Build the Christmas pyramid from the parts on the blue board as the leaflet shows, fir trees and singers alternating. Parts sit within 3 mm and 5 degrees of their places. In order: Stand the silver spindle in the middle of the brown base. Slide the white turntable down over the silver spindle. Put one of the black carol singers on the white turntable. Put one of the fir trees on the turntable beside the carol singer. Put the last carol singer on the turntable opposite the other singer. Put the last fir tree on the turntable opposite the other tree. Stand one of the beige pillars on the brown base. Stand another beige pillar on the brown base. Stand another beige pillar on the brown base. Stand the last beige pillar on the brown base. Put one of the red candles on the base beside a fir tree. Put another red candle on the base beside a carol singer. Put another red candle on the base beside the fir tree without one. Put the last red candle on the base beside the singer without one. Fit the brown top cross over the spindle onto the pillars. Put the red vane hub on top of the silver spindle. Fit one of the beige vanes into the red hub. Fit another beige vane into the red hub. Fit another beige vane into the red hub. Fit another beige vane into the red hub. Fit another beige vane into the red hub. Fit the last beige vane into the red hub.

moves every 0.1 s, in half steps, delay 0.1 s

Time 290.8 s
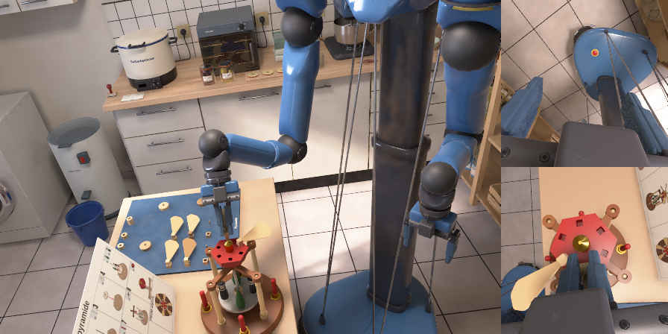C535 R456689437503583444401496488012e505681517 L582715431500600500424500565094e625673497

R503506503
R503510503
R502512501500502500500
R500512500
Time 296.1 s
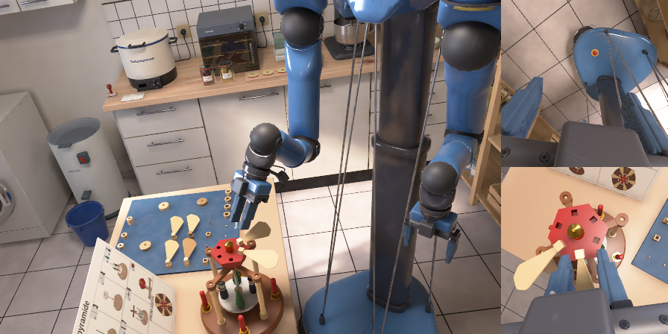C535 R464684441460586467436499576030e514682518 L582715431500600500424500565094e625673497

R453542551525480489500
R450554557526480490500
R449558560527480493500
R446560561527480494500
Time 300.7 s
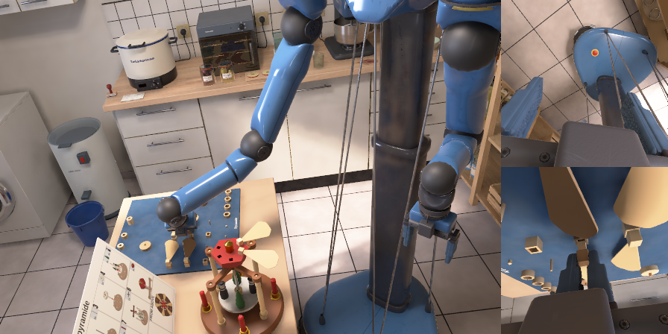C535 R411743506499584554400500499012e479671510 L582715431500600500424500565094e625673497

R514448473503474499500
R516450465503468499500
R517452462502466501500
R517454462502466501500
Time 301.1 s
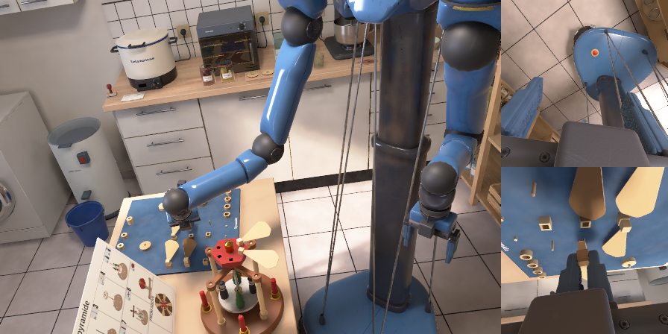C535 R414731499488584553402500478012e487675511 L582715431500600500424500565094e625673497

R516456464501464498500
R515458463501466498500
R512466468502472501500
R509474475502480501500
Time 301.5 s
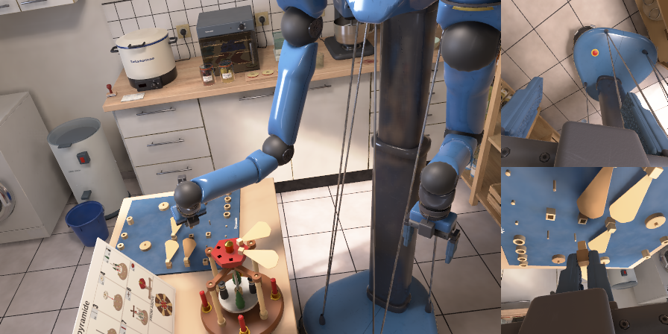C535 R418721491475584549411500453012e494677512 L582715431500600500424500565094e625673497

R506486487500488500500
hold
hold
hold
R504490491500492500500
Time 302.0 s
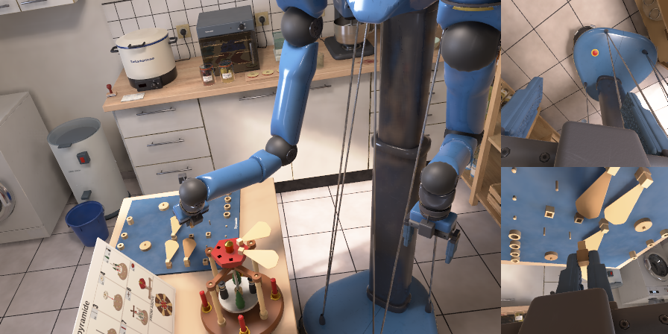C535 R419719488471583547415500447012e497678512 L582715431500600500424500565094e625673497

R510476478500482500500
R514466469500474500500
R516460464502468501500
R518458460502466501500
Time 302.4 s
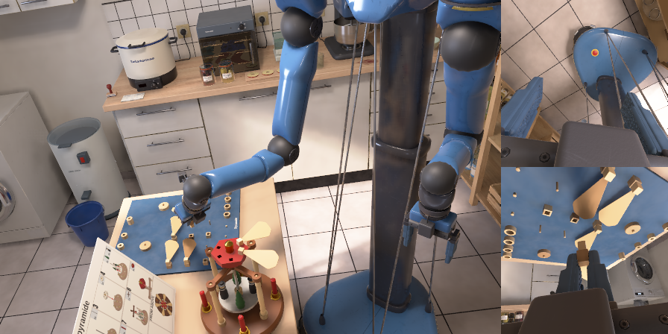C535 R420714484465583543423500437012e499679512 L582715431500600500424500565094e625673497

R519456458501466498500
R517458457501466498500
R517462457502466501500
R518464455502466501500
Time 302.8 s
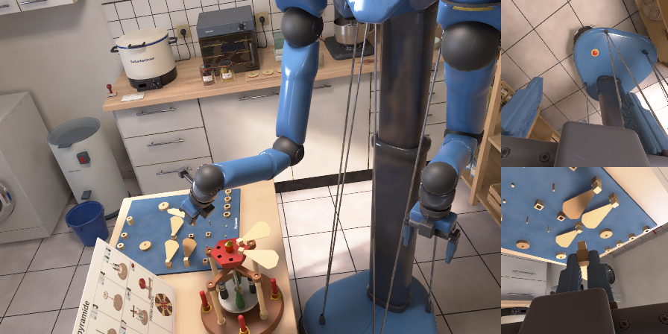C535 R425705475455583533442501419012e502679512 L582715431500600500424500565094e625673497

R521464454500466500500
R521468453500464500500
R522470451500464500500
R525474450500466500500
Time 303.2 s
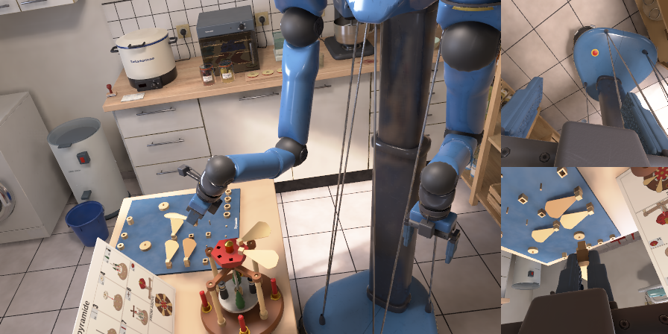C535 R429697464448583520466502406012e504680511 L582715431500600500424500565094e625673497

R526476448500466500500
R525478445500466500500
R525478443499466502500
R527480444499464502500
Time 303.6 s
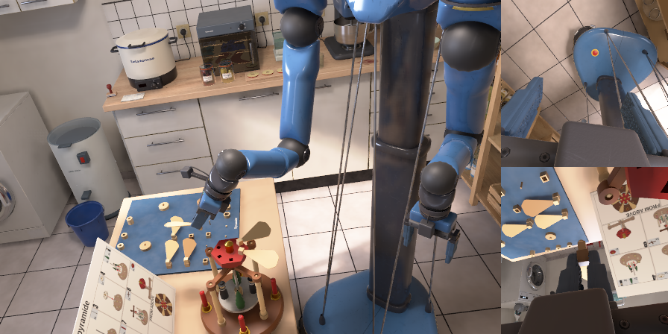C535 R435692452444583506492502400012e506679509 L582715431500600500424500565094e625673497

R529480445500464500500
R527480444500466500500
R527482444500466500500
R528484447500466500500
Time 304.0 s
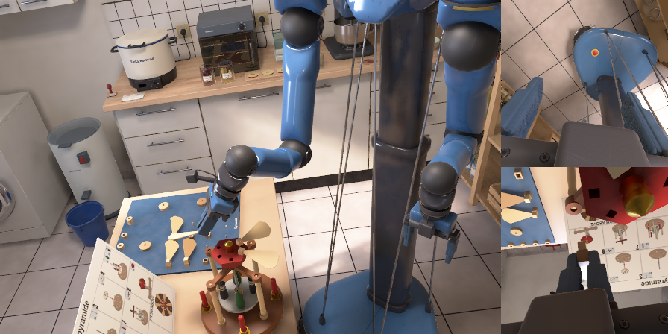C535 R441687440444582491519502402012e507679506 L582715431500600500424500565094e625673497

R527486449499466502500
R523496453499466502500
R518508464499466502500
R512518477499470502500
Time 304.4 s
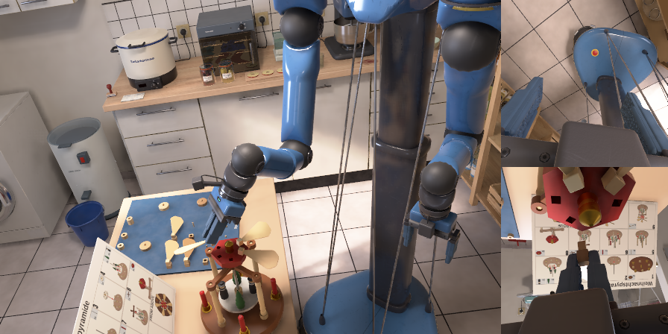C535 R447685428447582477544503410012e507678504 L582715431500600500424500565094e625673497

R508522486499476502500
R504514495
R502504501498496499500
R500500500
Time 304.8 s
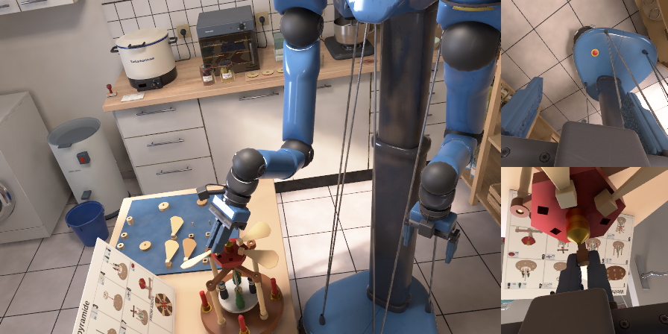C535 R449689425451581467559503419012e508679507 L582715431500600500424500565094e625673497

hold
hold
R504500500499498502500
R507500499500496504500
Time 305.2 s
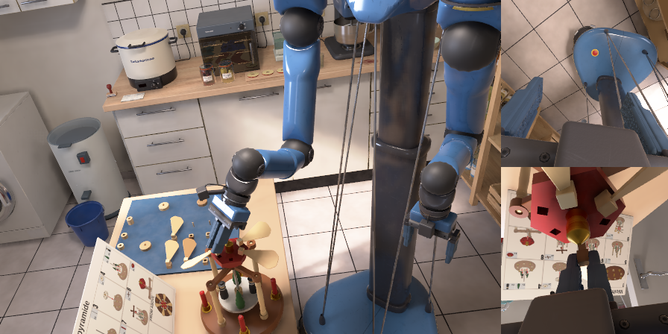C535 R449689425452581467560502420012e508679507 L582715431500600500424500565094e625673497

R504500500500496504500
R502502501
R500508500
R500516500
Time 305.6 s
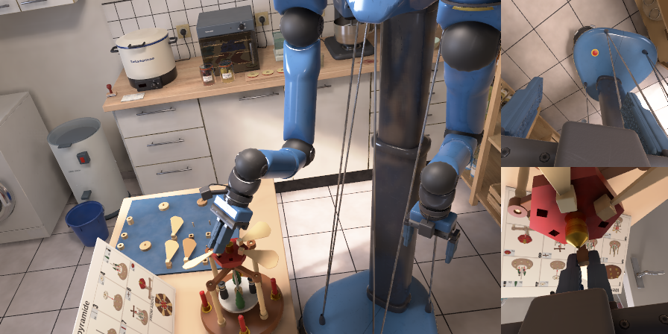C535 R450689425451580465561504421012e509680509 L582715431500600500424500565094e625673497

R497518501
R498514499
R500508500
hold
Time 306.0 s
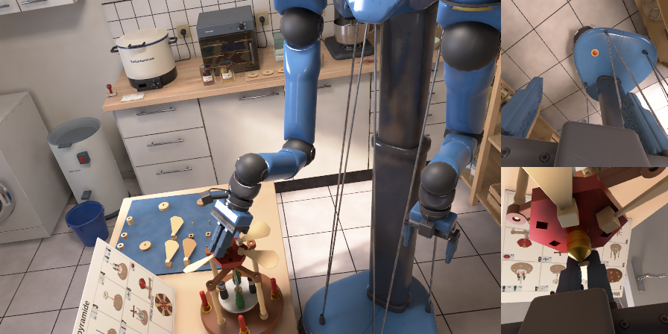C535 R449692425451580465561504421012e510680510 L582715431500600500424500565094e625673497

hold
hold
R498504499500500496500
R496508500502500490500
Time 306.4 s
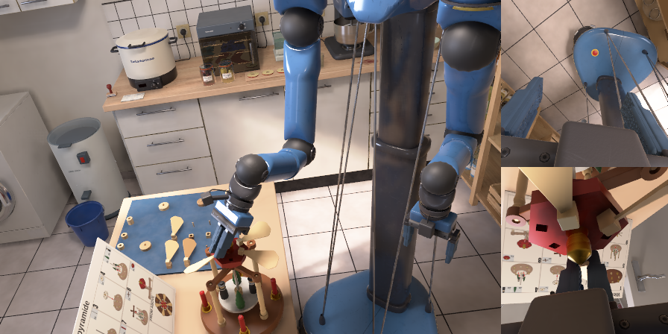C535 R450693425451580465561503421012e510680510 L582715431500600500424500565094e625673497

R496510500503500488500
R496510498502500490500
R498506499502500495500
hold
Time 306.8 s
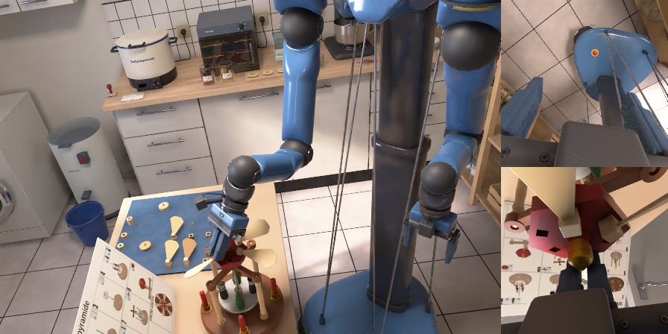C535 R449695424457584467561500421012e508679508 L582715431500600500424500565094e625673497

hold
hold
R500502500500500500510
R500502500500500500504
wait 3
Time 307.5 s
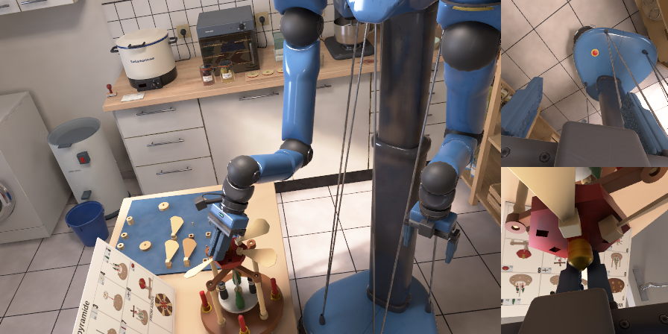C535 R449695425457584467561500421016e508679508 L582715431500600500424500565094e625673497

hold
hold
hold
R506486505
R514470513
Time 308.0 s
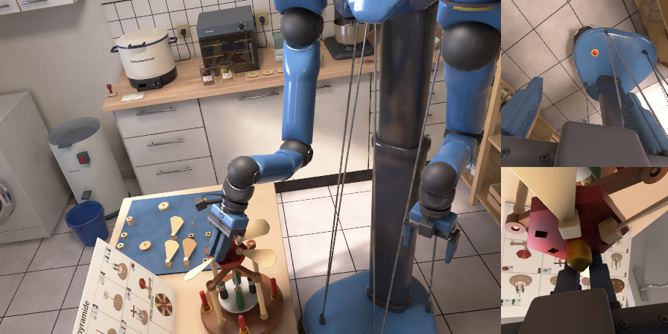C535 R449695425457584467561500421016e508679508 L582715431500600500424500565094e625673497

R518466514
R515468516501502498514
R505476518499506497500
R494484519497512497500
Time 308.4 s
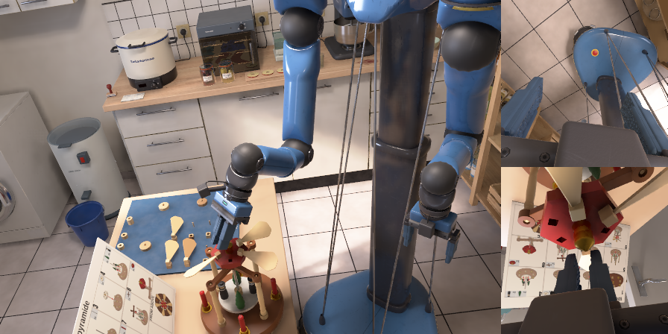C535 R452688428458585468560500420016e508679508 L582715431500600500424500565094e625673497

R481492529497522492500
R468494536499530488500
R466496542497532488500
R465496544497534488500
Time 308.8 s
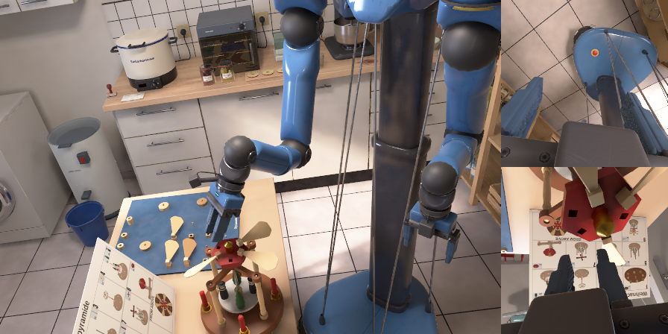C535 R447686435458587473545495411030e506679508 L582715431500600500424500565094e625673497

R465498544495534487500
R468500543492534488500
R469502541492534488500
R469504539491532487500
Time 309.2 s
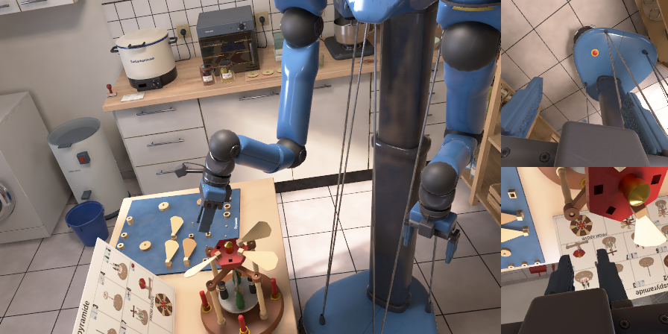C535 R440686444461590480519486403030e503679508 L582715431500600500424500565094e625673497

R470508537491532487500
R473514536491532485500
R474518532490530482500
R477522531491530481500
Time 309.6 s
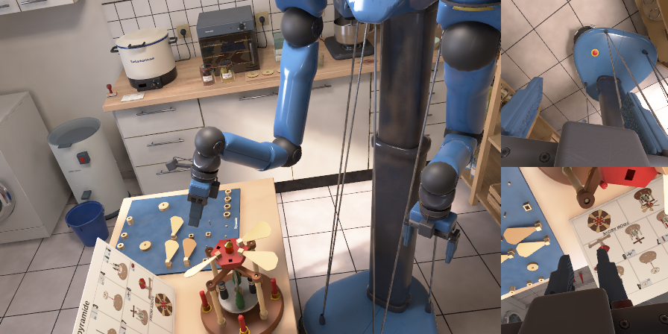C535 R433688453466592482493479403030e500678510 L582715431500600500424500565094e625673497

R481526529491528481500
R482530525491528481500
R483534523492528479500
R484536521490528478500
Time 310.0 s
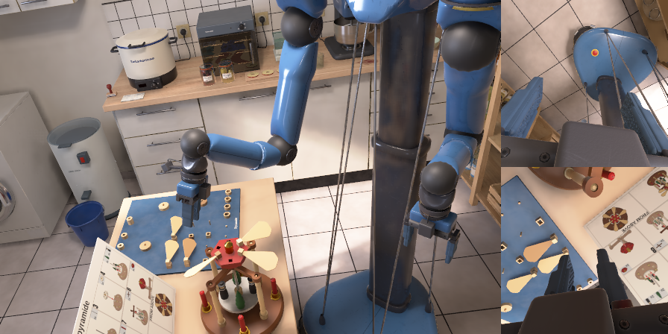C535 R429695459477596482468475409030e497678512 L582715431500600500424500565094e625673497

R486538522489528480500
R487540520491528481500
R487540518491528481500
R486540518489528480500
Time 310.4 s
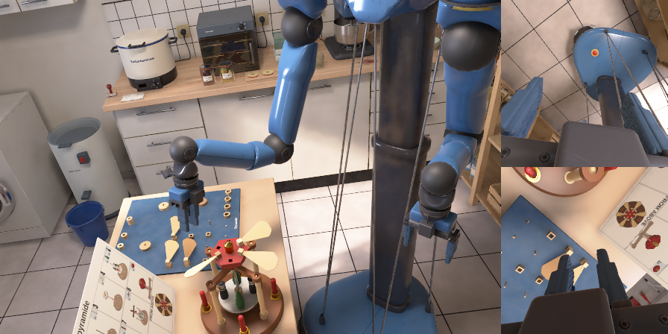C535 R425704463488597478445476420030e495678515 L582715431500600500424500565094e625673497

R487542518489528480500
R486540518489528480500
R486540518489530480500
R486540518491530481500
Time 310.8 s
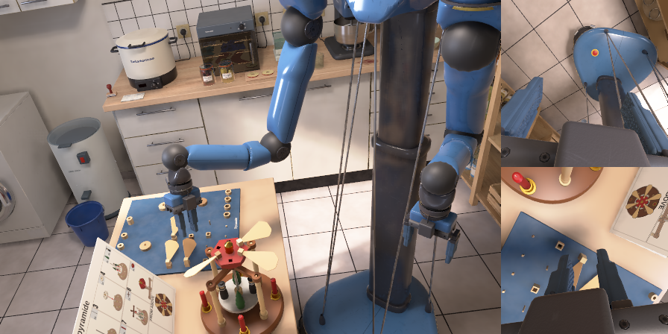C535 R422713467498596471425480437030e493678518 L582715431500600500424500565094e625673497

R486542518490530482500
R486542518490530484500
R486540518487530485500
R484540517487530485500
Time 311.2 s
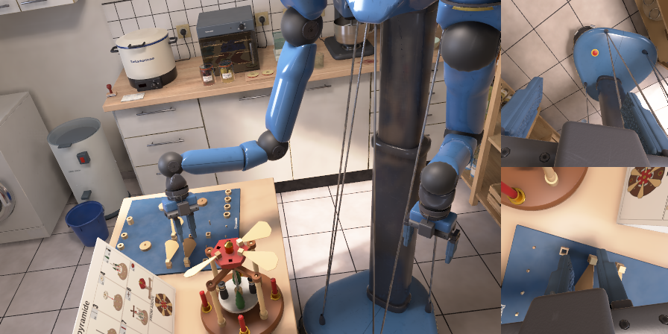C535 R419722471504593463410487457030e491678520 L582715431500600500424500565094e625673497

R484542517488530488500
R482542516487532490500
R482542516486532487500
R482540516486530487500
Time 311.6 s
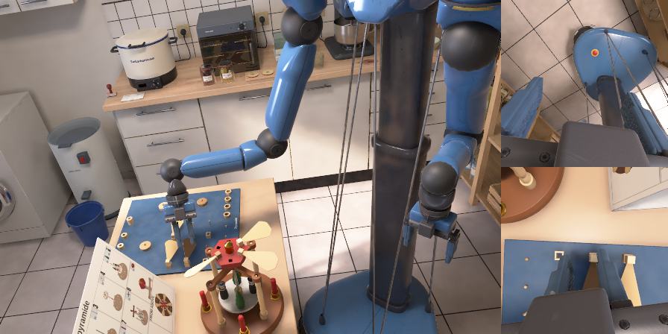C535 R415732475503588453402494481030e490678523 L582715431500600500424500565094e625673497

R484534517489526491500
R487526514492522494500
R493514506495512496500
R499504502498504499500
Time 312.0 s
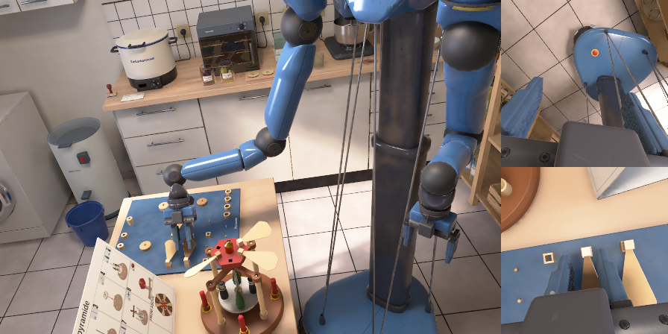C535 R412739478500584446400500500030e489678525 L582715431500600500424500565094e625673497

hold
hold
R501510494
R499522487
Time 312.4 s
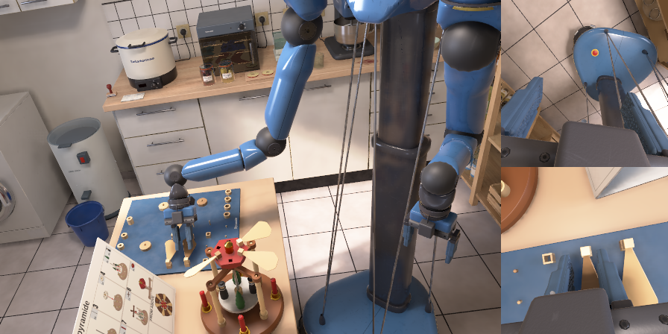C535 R412739478500584445400500501030e489678525 L582715431500600500424500565094e625673497

R499528482
R500528480
R499524482
R499520487
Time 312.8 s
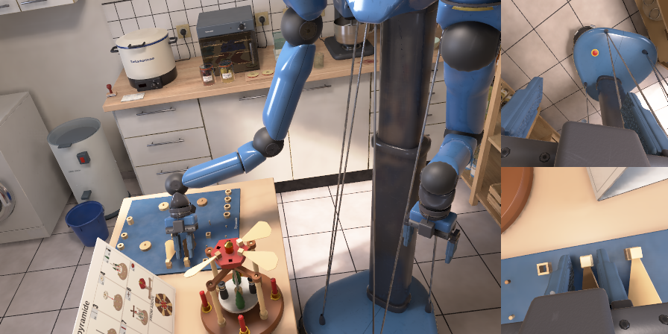C535 R412745474500584445400500500030e488677524 L582715431500600500424500565094e625673497

R501512494
hold
hold
R500498500500500500470
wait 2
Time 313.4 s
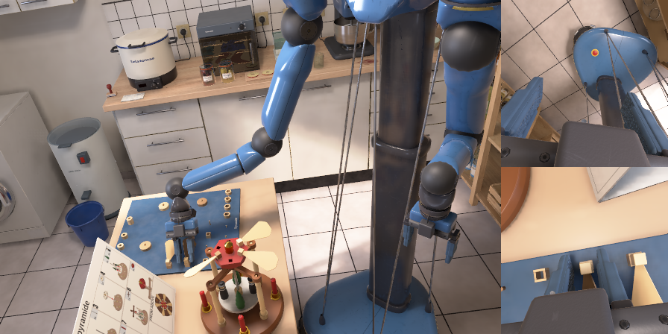C535 R412748472500584445400500500030e486676523 L582715431500600500424500565094e625673497

hold
hold
hold
hold
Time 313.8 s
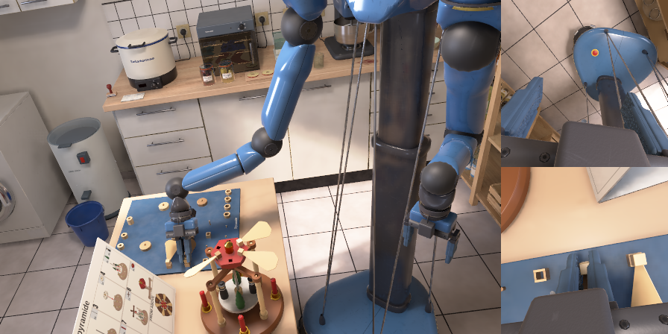C535 R412747472500584445400500500012e486676523 L582715431500600500424500565094e625673497

hold
R502484501
R503466499
R510452493
R522442486
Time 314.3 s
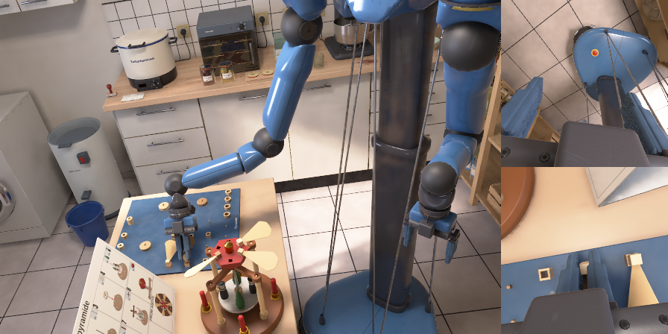C535 R412743472500584445400500501012e488677523 L582715431500600500424500565094e625673497

R535434476500498500500
R547430469502496501500
R551432466502494501500
R545438468500494500500
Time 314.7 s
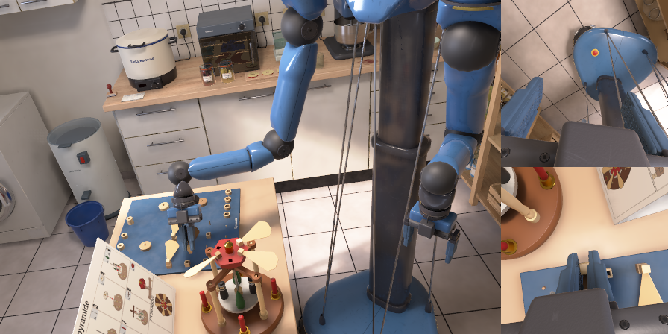C535 R420728466500585447400499499012e495680523 L582715431500600500424500565094e625673497

R536452474
R525468483
R512484492
hold
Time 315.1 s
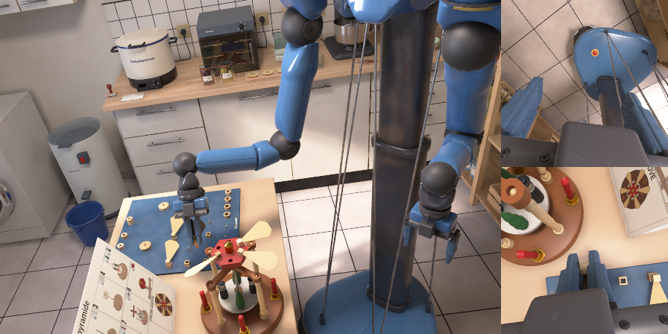C535 R428718462501584446400499497012e500681523 L582715431500600500424500565094e625673497

hold
hold
hold
R510488493499498502500
R520472485
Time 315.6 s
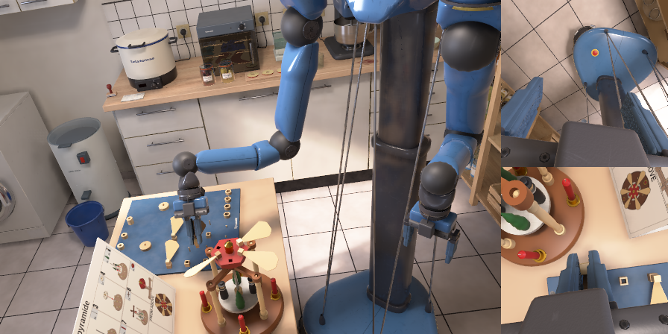C535 R428718461501584446400499497012e500681523 L582715431500600500424500565094e625673497

R532456477502496501500
R544442470
R552432467500496500500
R556428464500494500500
